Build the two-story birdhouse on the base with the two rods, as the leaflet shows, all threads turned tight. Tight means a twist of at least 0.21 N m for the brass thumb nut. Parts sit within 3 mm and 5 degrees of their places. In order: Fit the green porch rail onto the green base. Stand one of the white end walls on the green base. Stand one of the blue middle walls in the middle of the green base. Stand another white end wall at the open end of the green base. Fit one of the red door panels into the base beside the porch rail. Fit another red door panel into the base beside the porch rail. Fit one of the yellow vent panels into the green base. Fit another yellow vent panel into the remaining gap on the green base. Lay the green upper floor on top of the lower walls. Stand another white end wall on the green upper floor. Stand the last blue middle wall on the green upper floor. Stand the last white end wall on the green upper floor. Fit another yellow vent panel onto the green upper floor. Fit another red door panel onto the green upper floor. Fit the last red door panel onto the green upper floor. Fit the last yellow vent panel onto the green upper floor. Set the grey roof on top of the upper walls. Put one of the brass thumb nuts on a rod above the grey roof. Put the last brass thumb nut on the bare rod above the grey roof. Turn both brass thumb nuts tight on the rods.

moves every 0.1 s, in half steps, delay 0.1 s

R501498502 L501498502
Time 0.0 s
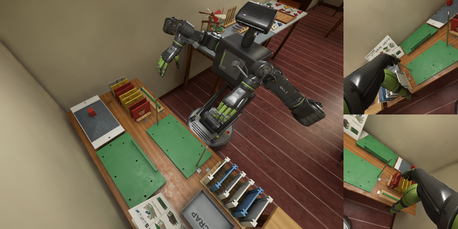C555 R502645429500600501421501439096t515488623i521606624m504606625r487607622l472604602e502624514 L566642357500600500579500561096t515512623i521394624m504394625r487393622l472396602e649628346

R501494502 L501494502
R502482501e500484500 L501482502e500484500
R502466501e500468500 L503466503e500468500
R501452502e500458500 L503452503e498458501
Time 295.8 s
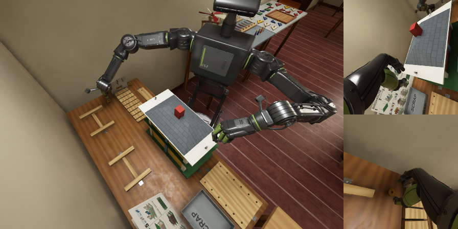C555 R386720443498600499457500590046t515516624i524577625m506578625r490540566l478539559e443629466 L553638318482596481598517489021t515471624i524436626m507435625r490459566l478461560e653620346

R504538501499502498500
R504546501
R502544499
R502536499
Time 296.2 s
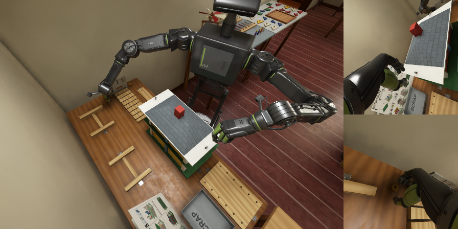C555 R386730443499600499458500591046t515516624i524577625m506578625r490540566l478539559e444634462 L553638317482596481598517489021t515471624i524436626m507435625r490459566l478461560e653620346

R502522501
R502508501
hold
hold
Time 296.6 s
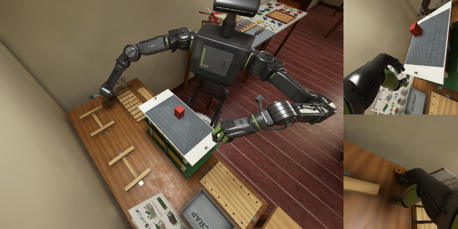C555 R386734443499600499458500591046t515516624i524577625m506578625r490540566l478539559e445639459 L553638318482596481598517489021t515471624i524436626m507435625r490459566l478461560e653620346

R502484501
R502470501
R502456501
R502448501e490466517
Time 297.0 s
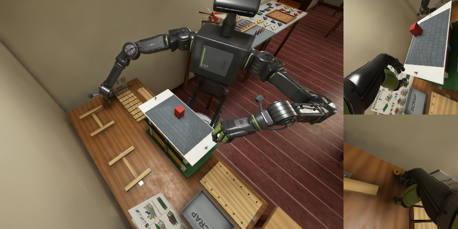C555 R386730443499600499457500591046t515516624i524577625m506578625r490540566l478539559e444637461 L553638317482596481598517489021t515471624i524436626m507435625r490459566l478461560e653620346

R502450501e494464518
R502460501500498500500
R502474501
R502486499
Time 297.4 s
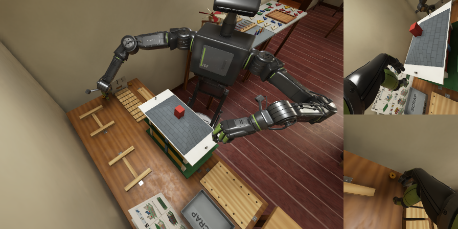C555 R386721443499600499457500590046t515516624i524577625m506578625r490540566l478539559e443630465 L553638318482596481598517489021t515471624i524436626m507435625r490459566l478461560e653620346

hold
R501498502
hold
hold
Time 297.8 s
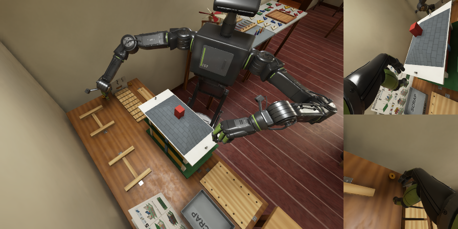C555 R386720443499600499457500590046t515516624i524577625m506578625r490540566l478539559e443629466 L553638317482596481598517489021t515471624i524436626m507435625r490459566l478461560e653620346

hold
R492484500
R479470499
R469464502
R465468507500498500500
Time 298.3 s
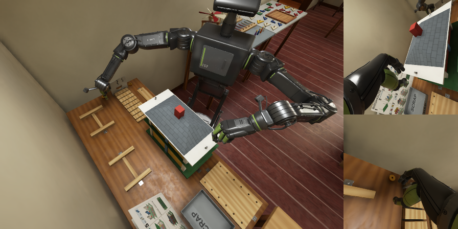C555 R384719443499600499457500590046t515516624i524577625m506578625r490540566l478539559e443628466 L553638318482596481598517489021t515471624i524436626m507435625r490459566l478461560e653620346

R471484516
R478502525501500502500
R477518539501502502500
R477524547
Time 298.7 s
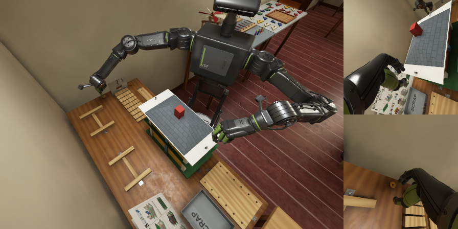C555 R377715446499600499456500590046t515516624i524577625m506578625r490540566l478539559e443629464 L553638317482596481598517489021t515471624i524436626m507435625r490459566l478461560e653620346

R485522537
R494514518
R500506506
hold
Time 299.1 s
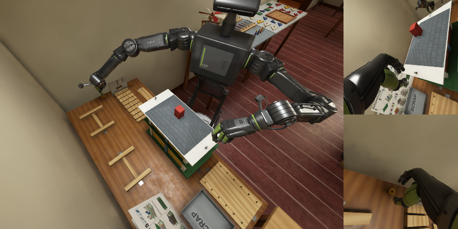C555 R373720453499600499457500590046t515516624i524577625m506578625r490540566l478539559e444634464 L553638318482596481598517489021t515471624i524436626m507435625r490459566l478461560e653620346

R504498499
hold
hold
R502496501
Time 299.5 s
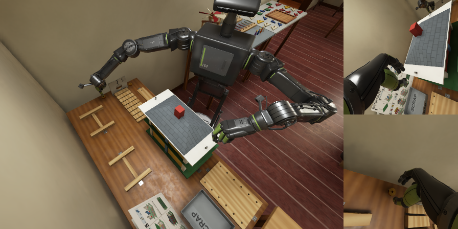C555 R373721453499600499457500590046t515516624i524577625m506578625r490540566l478539559e444635464 L553638318482596481598517489021t515471624i524436626m507435625r490459566l478461560e653620346

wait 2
Re501510504
R502496499e504516509
R501496502e504518507
Re504516507
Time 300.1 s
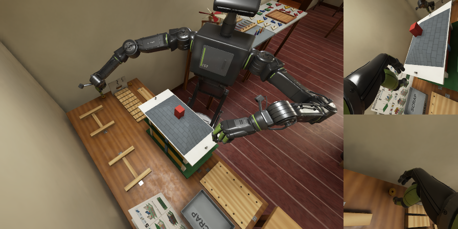C555 R373721453499600499457500590046t515516624i524577625m506578625r490540566l478539559e444636465 L553638317482596481598517489021t515471624i524436626m507435625r490459566l478461560e653620346

hold
R502496501e506516507
R502494499e506520509
R502496501501500502500e506518507
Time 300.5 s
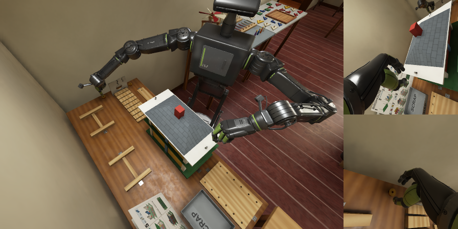C555 R373721453499600499457500590046t515516624i524577625m506578625r490540566l478539559e445639467 L553638318482596481598517489021t515471624i524436626m507435625r490459566l478461560e653620346

R502496499e505516505
Re505518503
R502496499
Re506518500
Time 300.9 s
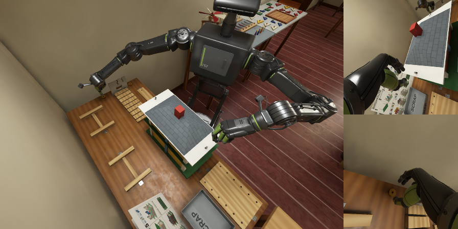C555 R373721453499600499457500590046t515516624i524577625m506578625r490540566l478539559e446643468 L553638318482596481598517489021t515471624i524436626m507435625r490459566l478461560e653620346

R502504499
R504520501
R502532499
R502542499
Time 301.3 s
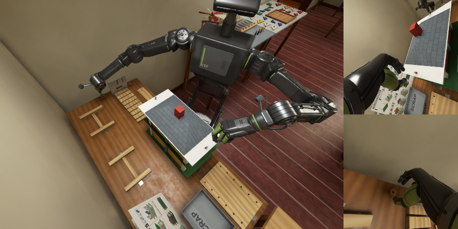C555 R373723453499600499457500590046t515516624i524577625m506578625r490540566l478539559e447646467 L553638318482596481598517489021t515471624i524436626m507435625r490459566l478461560e653620346

R502542499
R502536499
R504524501e522518428
R507510502e511510470
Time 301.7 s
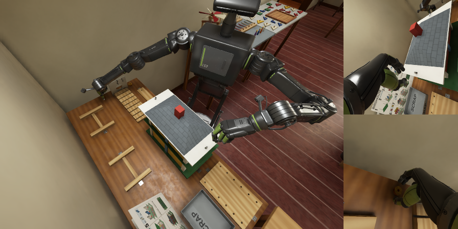C555 R373731453499600499457500590046t515516624i524577625m506578625r490540566l478539559e450652456 L553638317482596481598517489021t515471624i524436626m507435625r490459566l478461560e653620346

Re500504506
R505496503
R505496503
hold
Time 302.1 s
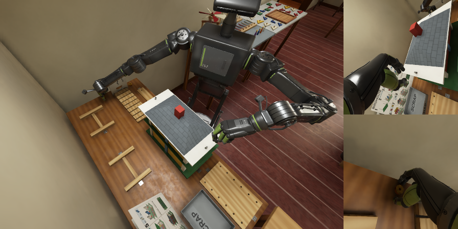C555 R373734453499600499457500590046t515516624i524577625m506578625r490540566l478539559e451653454 L554638318482596481598517489021t515471624i524436626m507435625r490459566l478461560e653620346

hold
Rt500505500i500496500m500495500
hold
Rt500505500i500496500m500495500
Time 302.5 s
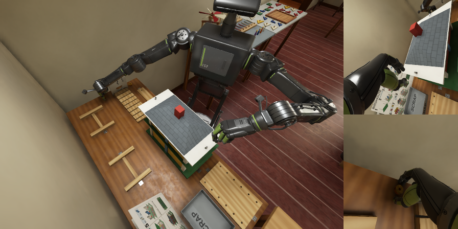C555 R373734453499600499457500590042t515518625i524575625m506575625r490540566l478539559e451653455 L553638317482596481598517489021t515471624i524436626m507435625r490459566l478461560e653620346

Rt500504500i500496500m500495500
Rt500504500i500496500m500495500
Rt500504500i500496500m500495500
Rt500505500i500496500m500495500
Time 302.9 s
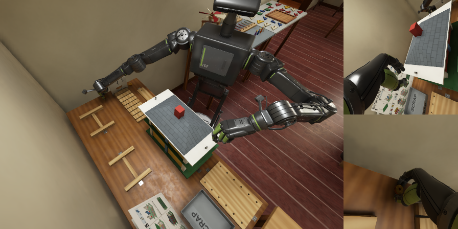C555 R373734453499600499457500590031t515523625i524570625m506569625r490540566l478539559e451653455 L553638318482596481598517489021t515471624i524436626m507435625r490459566l478461560e653620346

Rt500505500i500496500m500495500
Rt500505500i500496500m500495500
Rt500500499i500496501m500500499
Rt500500499i500499500m500501499
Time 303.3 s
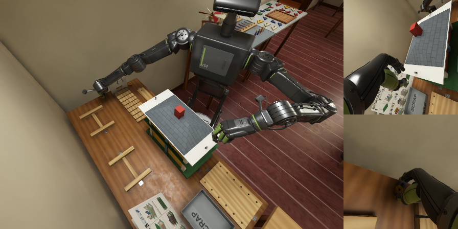C555 R373734453499600499457500590024t515526625i524566625m506565626r490540566l478539559e451653455 L553638317482596481598517489021t515471624i524436626m507435625r490459566l478461560e653620346

Rt500507499m500497499r500500499
Rt501513498i499498499m500494499r500500497l501500498
Rt501512498
Ri499496499m500494498r500500497l501501497
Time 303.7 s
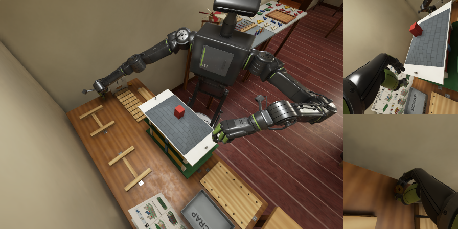C555 R373734453499600499457500590022t515528625i523566625m506565626r490540564l479539558e451653455 L553638317482596481598517489021t515471624i524436626m507435625r490459566l478461560e653620346

Rr500500497
Ri500495499l501500498
Rr500500497l500500498
Rm499493498l500500498
Rr500501497l500500498
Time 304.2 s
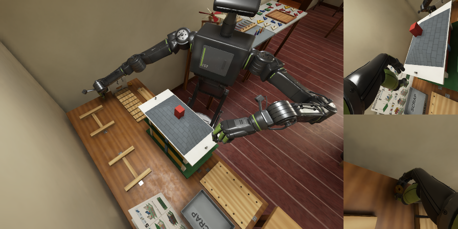C555 R373734453499600499457500590022t515528625i524566625m507565625r490540561l479540555e451653455 L553638317482596481598517489021t515471624i524436626m507435625r490459566l478461560e653620346

R502496501r500501497l500501498 L504498499
R500484500t500511497m500494498l500501498 L512496489501496502500
R499470498 L522492475501492502500
R503462495r500501499l500501499 L541486452499484502500
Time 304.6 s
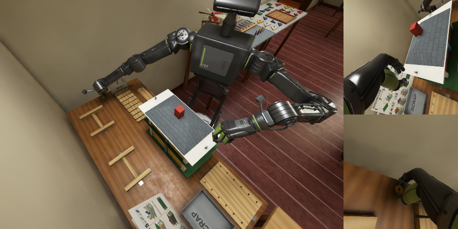C555 R373733453499600499457500590022t515528625i524566626m506564626r490541557l478541552e451653456 L554638316481596481598517490021t515471624i524436626m507435625r490459566l478461560e653620346

R511458487500496500500 L556480429499478504500
R521448463500488500500t501512497i499494498m500493497 L562478420500476506500
R529438439500480500500t501513496r499501499 L559482425499476504500
R537434420500474500500 L548486440497480503500e512492505
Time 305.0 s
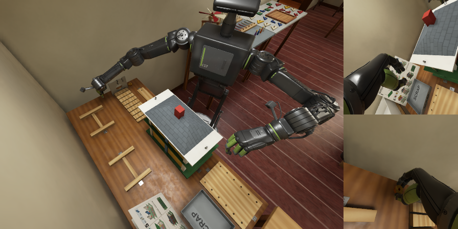C555 R374724449499600500453500588022t515528625i524565625m506564626r490542557l478542551e448649467 L564634303481596478598520504021t515471624i524436626m507435625r490459566l478461560e657620348

R543432412500470500500 L534488456497486503500e507492502
R548434407500468500500r500501500 L521492476499492502500e502496499
R552438406500466500500 L510496491e499500498
R554440407499466498500
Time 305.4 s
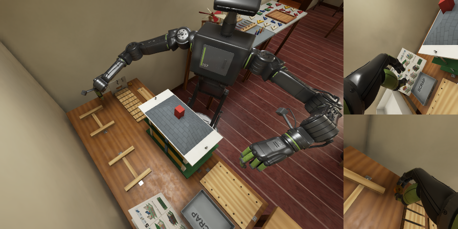C555 R383711430498600500436499576022t515528624i524565625m506564625r490543556l478542551e446643471 L572632292482595475596522515021t515471624i524436626m507435625r490459566l478461560e659619349

R557440409499466498500 L502496501
R560440408498466499500e496488476
R565442410498464501500e495486472
R571444415500464500500
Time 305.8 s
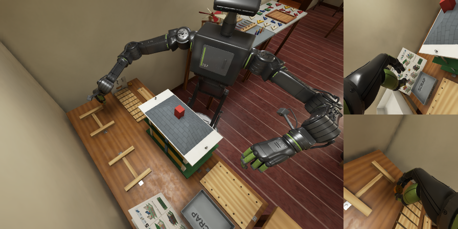C555 R395698410499600499418500557022t515528624i524565625m506564625r490543556l478542551e445640468 L572632292482595475596522515021t515471624i524436626m507435625r490459566l478461560e659619349

R575446416500466500500
R580450419499464498500
R583452424499464498500
R589454429500464500500e504492460
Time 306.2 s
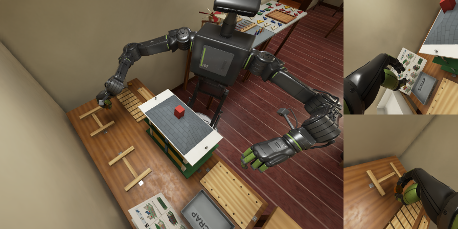C555 R411686391499600499406500533022t515528624i524565625m506564625r490543556l478542551e445639461 L572632292482595475596522515021t515471624i524436626m507435625r490459566l478461560e659619349

R594456434500462500500e505490457
R597456435500462500500e509494454
R597458437499460498500e511494449
R597458437499460498500e513492447
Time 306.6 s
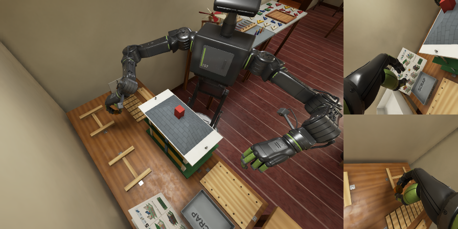C555 R428678377499600499400499509022t515528624i524565625m506564625r490543556l478542551e446637452 L572632292482595475596522515021t515471624i524436626m507435625r490459566l478461560e659619349

R597458435500458500500e516488442
R594456432500456500500
R591454430499456498500
R591454430499456498500
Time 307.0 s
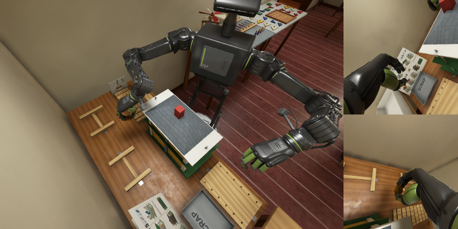C555 R451668361500600499404499474022t515528624i524565625m506564625r490543556l478542551e449635440 L572632292482595475596522515021t515471624i524436626m507435625r490459566l478461560e659619349

R589456431498454501500
R592458434498452501500e530476442
R595458438498452501500
R601462442500452500500
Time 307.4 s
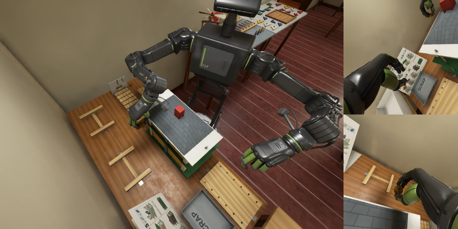C555 R472659345500600499418500442022t515528624i524565625m506564625r490543556l478542551e456631426 L572632292482595475596522515021t515471624i524436626m507435625r490459566l478461560e659619349

R604466446499454498500
R607470451498456499500t500512497m500492496
R609474459498456501500e547482450
R615478464498456501500e548480454
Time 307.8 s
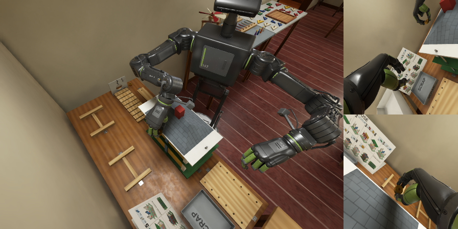C555 R494652332501600499443500418022t515528624i524565625m506564625r490543556l478542551e465627414 L572632292482595475596522515021t515471624i524436626m507435625r490459566l478461560e659619349

R616482469498458501500
R617484473500458500500
R616488476499458498500
R604490479498464499500
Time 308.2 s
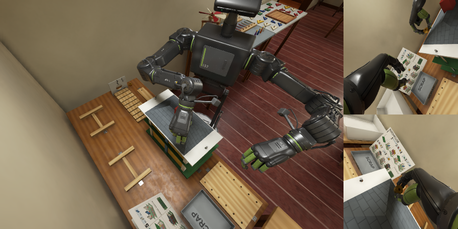C555 R520648324500600500473500404022t515528624i524565625m506564625r490543556l478542551e476624404 L572632292482595475596522515021t515471624i524436626m507435625r490459566l478461560e659619349

R591492484498470499500
R570496490500476500500
R548500494500484500500
R529500499498492499500e516490492
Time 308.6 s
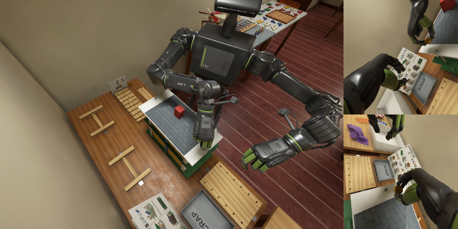C555 R540647320500600500496500400022t515528624i524565625m506564625r490543556l478542551e488623397 L572632292482595475596522515021t515471624i524436626m507435625r490459566l478461560e659619349

R515502500498496499500e507490496
R505500503e500488500
R501500504500498500500e498486501
hold
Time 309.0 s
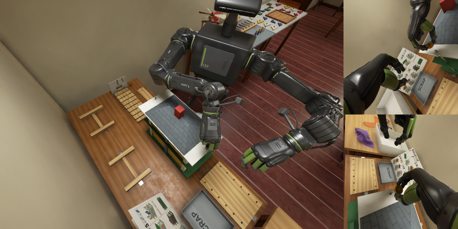C555 R545648319501600499501499400022t515528624i524565625m506564625r490543556l478542551e489621396 L572632292482595475596522515021t515471624i524436626m507435625r490459566l478461560e659619349

hold
hold
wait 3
R497498505 L495498505
R497500505
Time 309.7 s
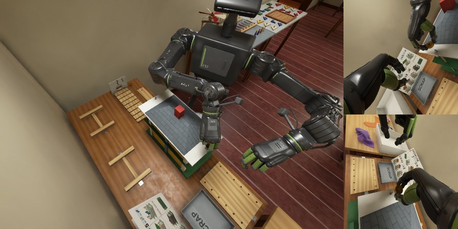C555 R545648319501600499501499400022t515528624i524565625m506564625r490543556l478542551e489620396 L572632292482595475596522515021t515471624i524436626m507435625r490459566l478461560e659619349

hold
hold
R499510504 L499496504
R499520504502502499500
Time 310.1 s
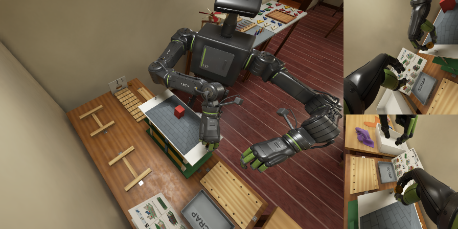C555 R544648319501600499501499400022t515528624i524565625m506564625r490543556l478542551e489620397 L572632292482595475596522515021t515471624i524436626m507435625r490459566l478461560e658619349

R499522504
R499516504
R499508504
hold
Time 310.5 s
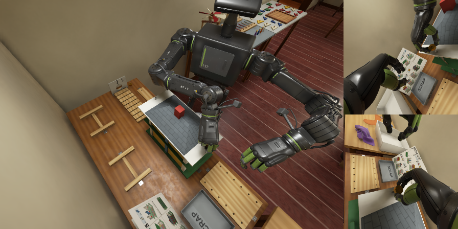C555 R544653320501600500501500400022t515528624i524565625m506564625r490543556l478542551e488623397 L572632292482595475596522515021t515471624i524436626m507435625r490459566l478461560e658619349

hold
hold
R499498502
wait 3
R501500504501502498500
R502504501
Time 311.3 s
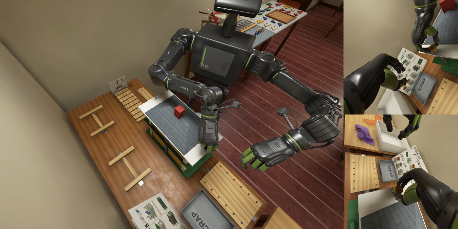C555 R544654319501600500501500400022t515528624i524565625m506564625r490543556l478542551e488623397 L572632292482595475596522515021t515471624i524436626m507435625r490459566l478461560e658619349

R502504501
R501504502
R499504504
R499504504
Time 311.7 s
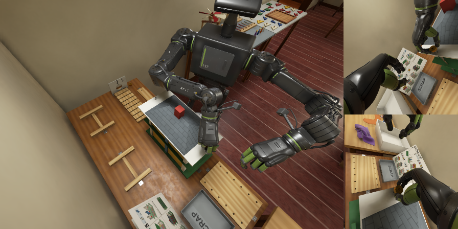C555 R545655319502600501500501400022t515528624i524565625m506564625r490543556l478542551e489624397 L572632292482595475596522515021t515471624i524436626m507435625r490459566l478461560e658619349

R497504503
R499506502
R499506502 L499498502
R499506502
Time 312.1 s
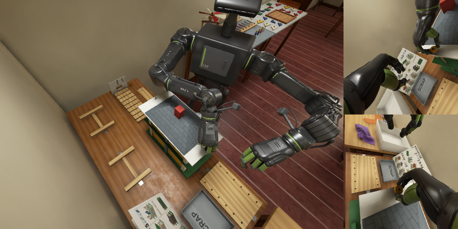C555 R545656320502600501500501400022t515527624i524565625m506563624r490543556l478542551e489625397 L572632292482595475596522515021t515471624i524436626m507435625r490459566l478461560e658619349

hold
hold
hold
R497502503
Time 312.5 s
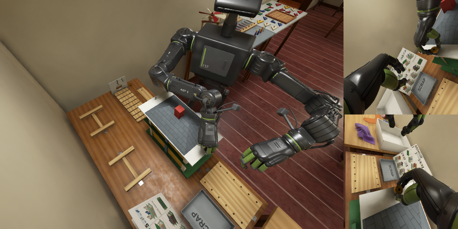C555 R545657319502600501500501400022t515527624i524565625m506563624r490543556l478542551e489625397 L572632292482595475596522515021t515471624i524436626m507435625r490459566l478461560e658619349

R499504502
R499506502
R499504502m500494498
hold
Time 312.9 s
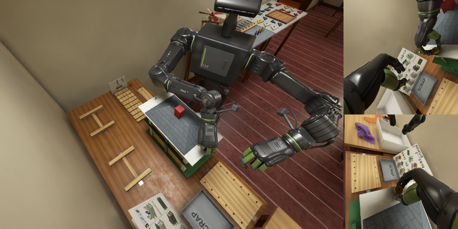C555 R545658320502600501500501400021t515527624i524564625m506563624r490543556l478542551e489626397 L572632292482595475596522515021t515471624i524436626m507435625r490459566l478461560e658619349

hold
Rt500507499i500498499m500497499
Rt499500500i499500500m499500500
R497498503t500498500i500502500m500502500
R499494502t500496500i500504500m500504500
R499480502t500495499i500507500m500507500r500499502l500499501
R499468504m500507501r500500504l501498505
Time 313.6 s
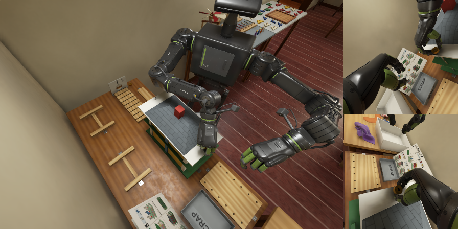C555 R545658319502600501500501400026t515524625i524566625m506565624r490543556l478542551e489626397 L572632292482595475596522515021t515471624i524436626m507435625r490459566l478461560e658619348

R495470505t500498500r500499504l500499503
R486476508498504501500l501498503
R457476516498512501500t500501500m500501500r500497504l501498503
R426472526498522501500t500501500r500498504e451486525
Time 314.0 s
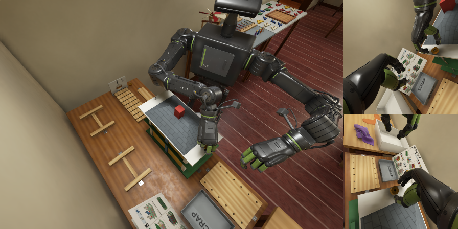C555 R543653320502600500498500400036t515520624i523572625m506572625r490542560l478540555e488623397 L572632292482595475596522515021t515471624i524436626m507435625r490459566l478461560e658619349

R398468535496530499500r500499505l500500502
R386468545496536499500r500500502l500500502
R384472555494540500500r500500502
R391476564494540502500l500500501
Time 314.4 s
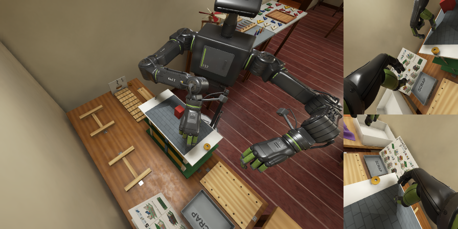C555 R526648325502600497481498402036t515521624i523572625m506572625r490540565l479539558e474621405 L572632292482595475596522515021t515471624i524436626m507435625r490459566l478461560e658619349

R398484575494538502500e434498563
R406492583496534501500e439498566
R413498595496534501500e441502574 Le498496499
R422502603499532502500
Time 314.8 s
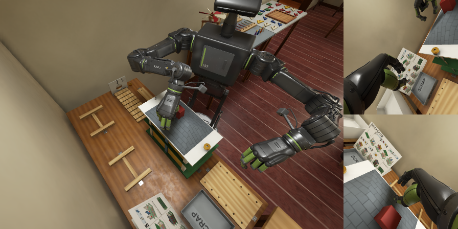C555 R503643339500600492454493412036t515521624i523572625m506572625r490540566l478538559e460621419 L572632292482595475596522515021t515471624i524436626m507435625r490459566l478461560e658619349

R431502601499528502500
R441508592500524500500e458498577
R457508573500516500500e470484566
R471506553501510502500e480490549
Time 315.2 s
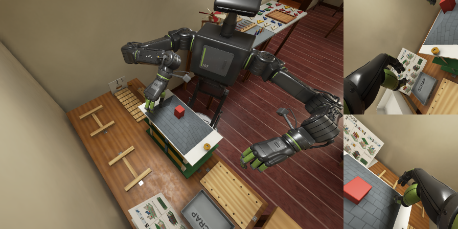C555 R487644360497599490435490425036t515521624i523572625m506572625r490540566l478538559e449622436 L572632292482595475596522515021t515471624i524436626m507435625r490459566l478461560e659619349

R483504531e491494527
R493502514502502499500e498498509
hold
hold
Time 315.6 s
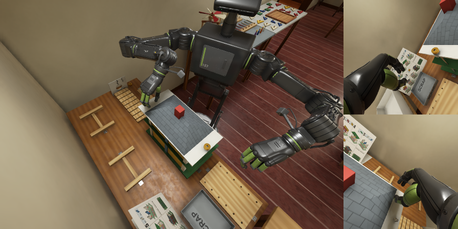C555 R481645369495599490430489429036t515521624i523572625m506572625r490540566l478538559e446620444 L572632292482595475596522515021t515471624i524436626m507435625r490459566l478461560e659618349

hold
hold
B500501499
R499498502 B498506490
